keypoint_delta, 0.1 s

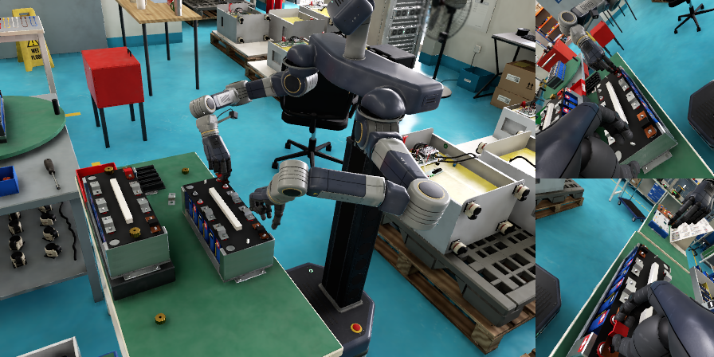R -112 810 1242, 3 100 1, 48 0 -88, 14, tips 14 32 124, 23 61 125, 6 62 125, -10 43 56, -22 42 51. L 48 730 905, 0 100 0, 46 0 -89, 29, tips 15 -25 124, 23 -68 125, 6 -69 125, -10 -41 66, -22 -39 60. Base. Camera 962, 3 55 83, 100 -6 0

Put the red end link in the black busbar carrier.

R501504501507499487493499511t502510497i499494498m500495497r500500500l501499501 L500500500t500500500i500500500m500500500r500500500l500500500 B500500500
